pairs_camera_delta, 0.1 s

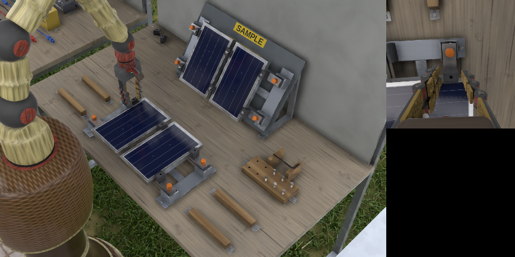R -235 -120 2001, 4 67 74, 74 -52 43, 43. Base. Camera 1475, 0 -69 -73

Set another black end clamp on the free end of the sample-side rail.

position x=+0 y=-9 z=-8 rotation rx=+0.0 ry=+0.0 rz=+0.0 grip=+1 | base forward=+0 left=+0 turn_left=+0.0
